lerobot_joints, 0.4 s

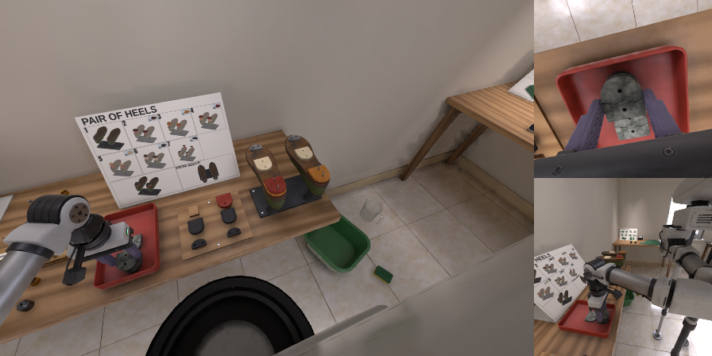R joints -100 86 92 122 94 91 158, 558 256 51, -1 0 -100, 0 100 0, 49. Torso joints 600. Base. Camera 242 -27 607, 60 -23 -76, -35 -94 0
{"j1.pos": -99.8, "j2.pos": 86.5, "j3.pos": 92.1, "j4.pos": 122.0, "j5.pos": 93.9, "j6.pos": 90.7, "j7.pos": 157.8, "grip.pos": 44, "t1.pos": 600.1, "forward.pos": 0.0, "left.pos": 0.0, "turn_left.pos": 0.0}

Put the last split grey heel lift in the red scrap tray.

{"j1.pos": -99.7, "j2.pos": 85.0, "j3.pos": 95.1, "j4.pos": 121.6, "j5.pos": 96.9, "j6.pos": 88.8, "j7.pos": 157.8, "grip.pos": 39, "t1.pos": 600.1, "forward.pos": 0.0, "left.pos": 0.0, "turn_left.pos": 0.0}
